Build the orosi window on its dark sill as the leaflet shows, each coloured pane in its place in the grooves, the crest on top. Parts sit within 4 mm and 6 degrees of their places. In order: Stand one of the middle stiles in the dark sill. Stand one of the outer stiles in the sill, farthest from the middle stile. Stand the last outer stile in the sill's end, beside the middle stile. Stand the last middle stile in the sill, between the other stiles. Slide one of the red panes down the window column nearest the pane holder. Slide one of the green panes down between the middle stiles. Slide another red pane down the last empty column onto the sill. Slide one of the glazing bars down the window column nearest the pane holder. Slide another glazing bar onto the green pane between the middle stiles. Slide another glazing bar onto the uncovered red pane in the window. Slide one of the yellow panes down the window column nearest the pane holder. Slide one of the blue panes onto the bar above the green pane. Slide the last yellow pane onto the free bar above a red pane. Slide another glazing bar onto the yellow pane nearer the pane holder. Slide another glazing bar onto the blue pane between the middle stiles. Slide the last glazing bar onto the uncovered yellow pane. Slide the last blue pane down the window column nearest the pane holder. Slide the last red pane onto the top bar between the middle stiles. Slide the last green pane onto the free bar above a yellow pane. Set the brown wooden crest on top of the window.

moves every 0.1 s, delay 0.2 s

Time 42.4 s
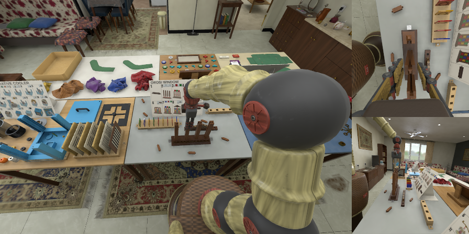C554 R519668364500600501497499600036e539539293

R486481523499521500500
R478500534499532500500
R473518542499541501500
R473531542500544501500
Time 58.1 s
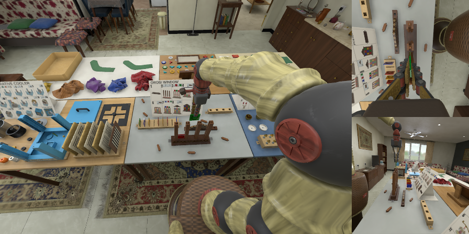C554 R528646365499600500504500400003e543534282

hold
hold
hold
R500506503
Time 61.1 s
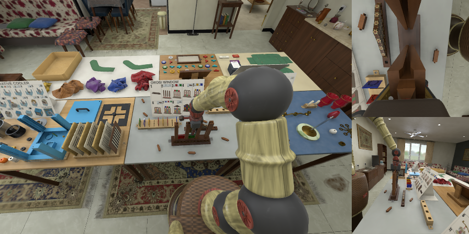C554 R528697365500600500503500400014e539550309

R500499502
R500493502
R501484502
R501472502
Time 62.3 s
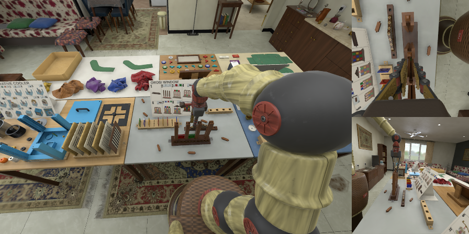C554 R528666365500600501503501400016e542539291

R481490528499476500500
R471509536499466500500
R464524538500461500500
R462535535500459500500
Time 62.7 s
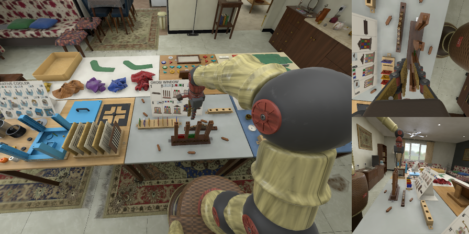C554 R523657372500600500525500403016e541537292

R461539531500459501500
R460542529501460501500
R460543529501460501500
R461545528501461501500
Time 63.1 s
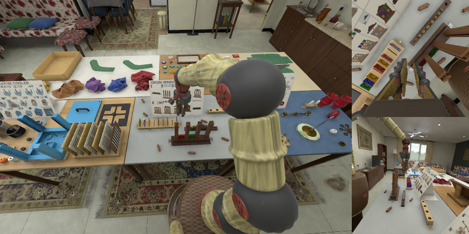C554 R508671385500600499573499432016e533546309

R462547527501462501500
R466548524501466501500
R471548521501471501500
R481544515501481502500
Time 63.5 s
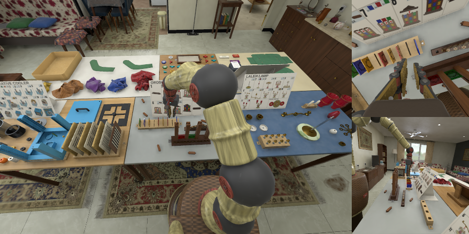C554 R492689396501600499598499479016e523558324

R490539508501490502500
R497530504
R500523501
R501514502501500500500
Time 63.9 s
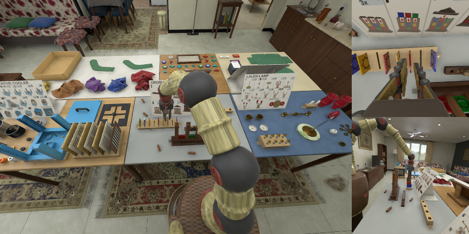C554 R486706400500600499600500503016e517571334

hold
hold
hold
hold
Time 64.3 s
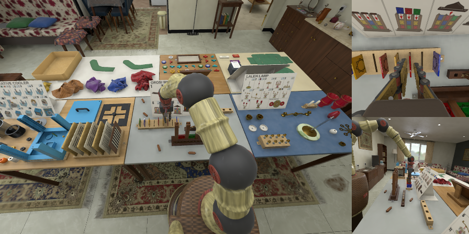C554 R486710400500600500600500503016e516574336

R500501502500500500484
hold
hold
hold
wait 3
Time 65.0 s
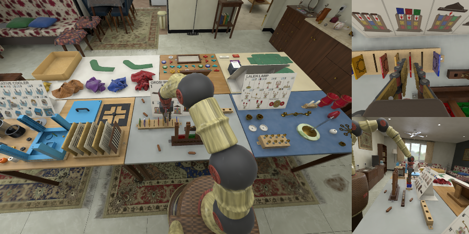C554 R486710400500600501600500503013e516574336

hold
hold
hold
R500497502
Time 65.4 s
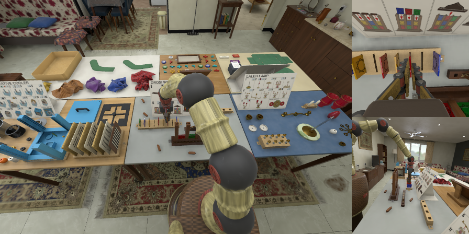C554 R486710400500600501600500503003e516574336

R500489502
R502478501500501500500
R506469499500503500500
R514461495499509500500
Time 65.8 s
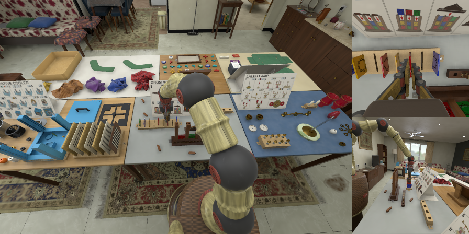C554 R485708400500600501600500503003e516573335

R524455490499518500500
R534454485499525500500
R539455483499529500500
R542457482499530500500
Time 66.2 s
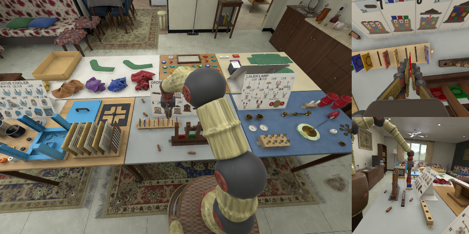C554 R491693397500600501600500490003e521562328

R543458481499531500500
R544459481499532499500
R544459480498533499500
R544460480498533499500
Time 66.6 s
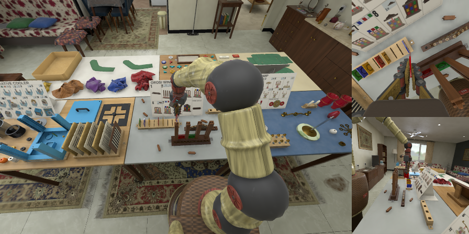C554 R506674390499600502588502452003e532549314

R545461480498533499500
R546461479499533499500
R546463477499533500500
R544470474499532500500
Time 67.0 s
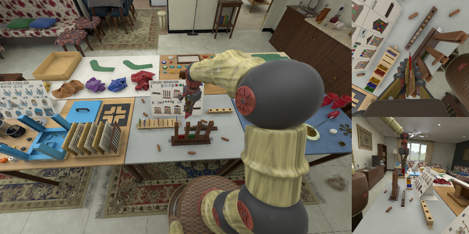C554 R524658381499600501557501418003e540540299

R542480474498530499500
R533493478498524499500
R521506487499515499500
R510511495499507499500
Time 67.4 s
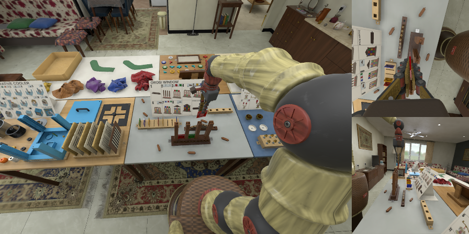C554 R541645370499600501517502401003e546535284

hold
hold
hold
R501500501
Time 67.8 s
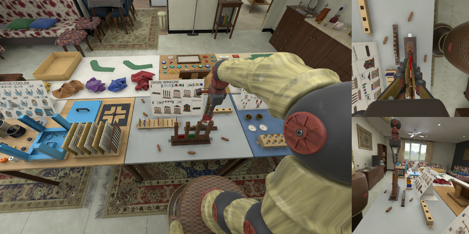C554 R546647366500600500503500400003e547534282

hold
hold
R501506502
R502512502
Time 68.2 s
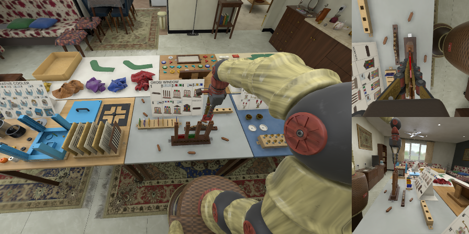C554 R546647365500600500503500400003e547534282

R502517501
R501520502
R501529502
R501539502
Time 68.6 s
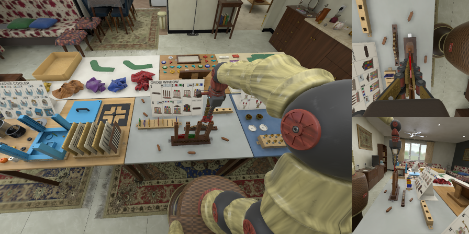C554 R546651365500600500503500400003e547535283

R501547501
R501548502500500500500
R501549502
R501549502
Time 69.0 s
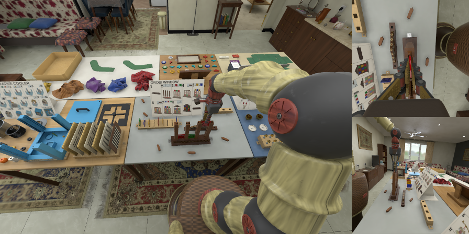C554 R546666366500600500503500400003e547538291

R501549501
R501547502
R501539502
R500527502
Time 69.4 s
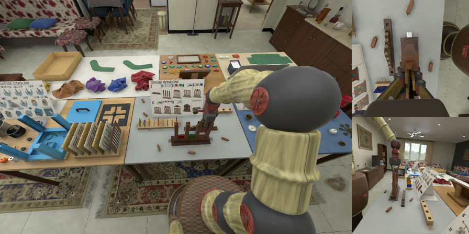C554 R546685366500600499503499400003e547544302

R500513502
R501505501
hold
hold
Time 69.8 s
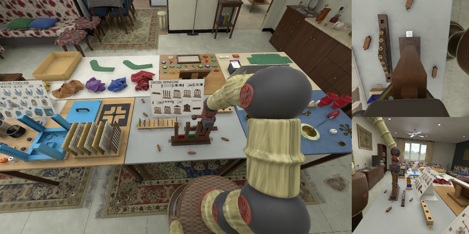C554 R546697365500600500503500400003e547549309

hold
R501501502500500500522
R501501502
hold
hold
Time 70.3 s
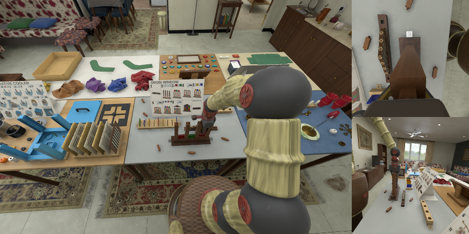C554 R546697365500600500503500400003e547549309

hold
hold
hold
hold
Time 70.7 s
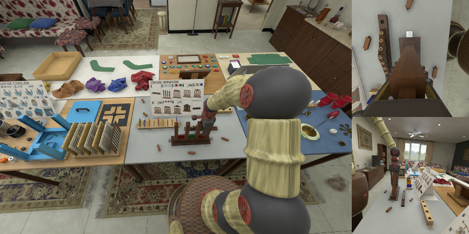C554 R546697365500600500503500400028e547549309

R501496502
R501488502
R501476502
R501464501
R501455502
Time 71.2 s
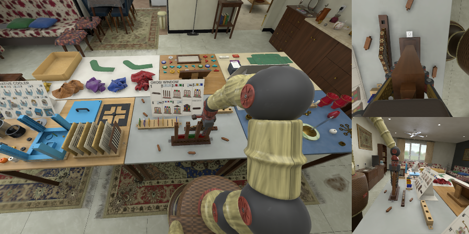C554 R546695365500600500503500400028e547548308

R501453502
R501453502
R500453502
R500456499
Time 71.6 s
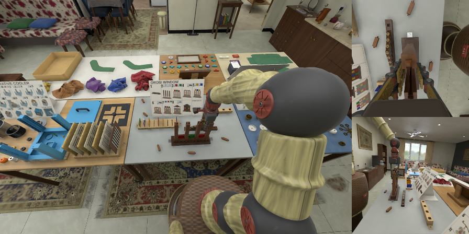C554 R546678365500600501503501400028e547542297

R501461495
R501476482499501500500
R499497465499502500500
R493522458499503500500
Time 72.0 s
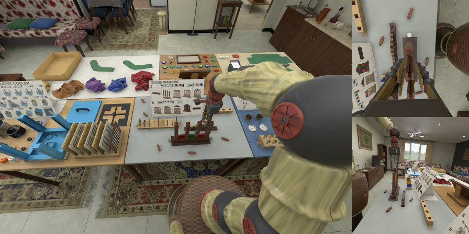C554 R546660364500600501503501400028e547536286

R486543464499503500500
R481556475499503500500
R478561484499503500500
R478562488500503501500
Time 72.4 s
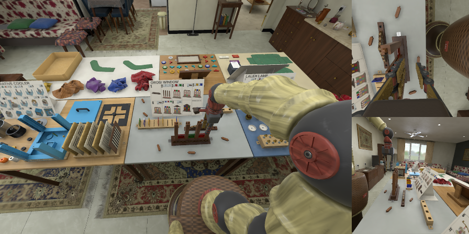C554 R543666350500600501499501400028e546535278

R479563488
R481562489501502501500
R483560492501502501500
R487550496501502501500
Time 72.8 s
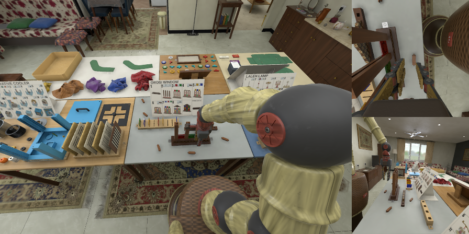C554 R534691343501600500496500400028e543542290

R493536499
R497520501
R500509501
hold
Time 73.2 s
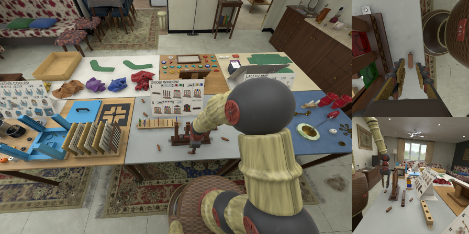C554 R528712340501600500493500400028e538551304

hold
hold
R501510503
R501519503
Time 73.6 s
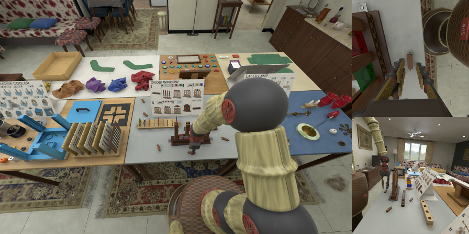C554 R528714340500600501493501400028e537553306

R501525502
R500522503
R501514501
hold
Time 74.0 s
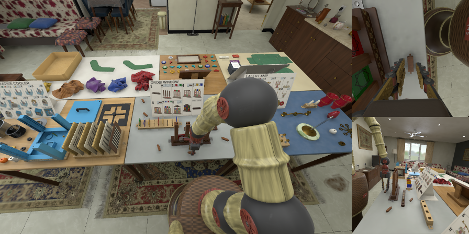C554 R528720340500600500493500400028e536557311

R501501501
hold
hold
hold
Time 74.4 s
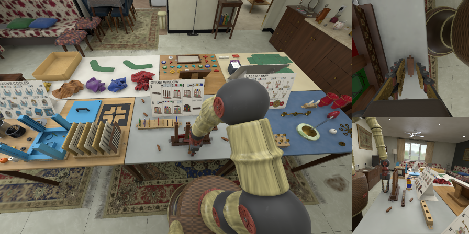C554 R528723340500600501493501400028e536559313

R501501502500500500472
hold
hold
hold
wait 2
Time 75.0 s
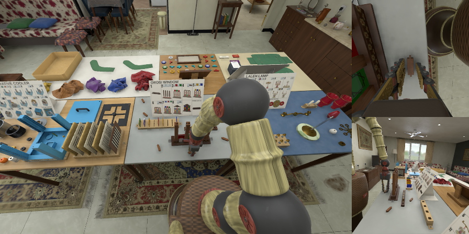C554 R528723340500600501493501400027e536559313

hold
hold
hold
hold
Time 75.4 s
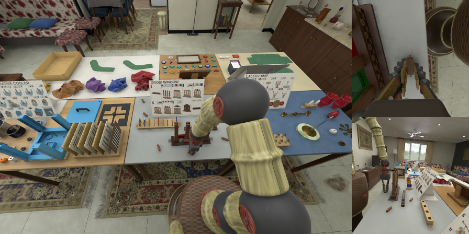C554 R528723340500600501493501400015e536559313

R501500502
R501494502
R500484502
R497468504
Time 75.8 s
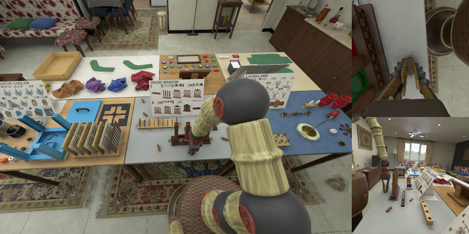C554 R528723340500600501493501400015e536559313

R493455505499499500500
R489446508
R487443509499498500500
R485441512499498500500
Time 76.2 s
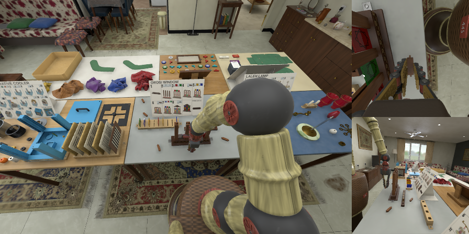C554 R526708341500600501494501400015e537551303

R483442513499497500500
R483442514498497500500
R483443515499497500500
R483443519499497500500
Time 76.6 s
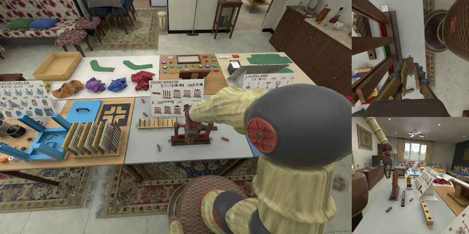C554 R520684345500600502497502400015e539540288

R483447524
R484457535499498501500
R487471542499498501500
R492490535499498500500
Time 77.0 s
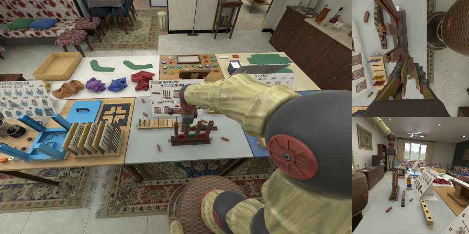C554 R513661353500600501500501400015e540536280

R496504523
R499507509
hold
R501500501
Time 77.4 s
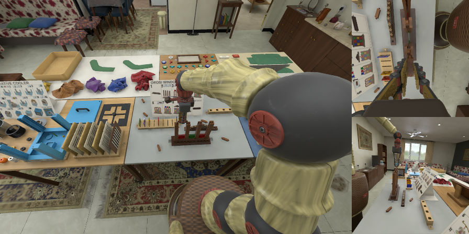C554 R510658364500600500503500400015e538537287

hold
hold
hold
R500506503500500501500
